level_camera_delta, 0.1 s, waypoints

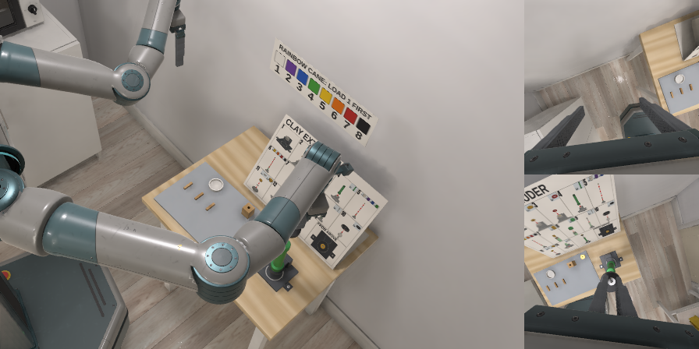R 243 1104 648, 0 100 0, 25 0 -97, 17. L -152 1123 1270, 0 100 0, 52 0 -85, 128. Base. Camera 1434, 11 81 58, 99 -13 0

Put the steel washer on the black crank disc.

R490503498500500500495 L500500500500500500500 B500500500
